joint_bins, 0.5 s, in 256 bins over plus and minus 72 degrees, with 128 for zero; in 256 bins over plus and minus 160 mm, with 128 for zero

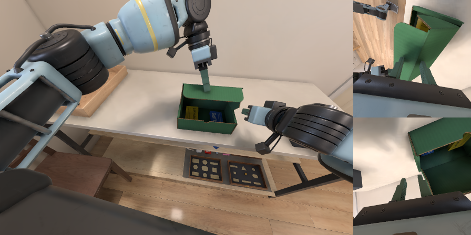R joints 103 50 -69 130 35 -80 75, 566 -175 126, 78 13 -61, -7 99 12, 30. L joints 133 9 -83 56 114 -93 -31, 595 -4 197, -17 -35 -92, 97 10 -21, 41. Torso joints 309. Base. Camera 221 17 427, 65 15 -74, 22 -98 0

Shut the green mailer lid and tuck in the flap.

107 147 168 118 172 131 120 98 133 148 116 190 85 164 159 75 128 128 128 128
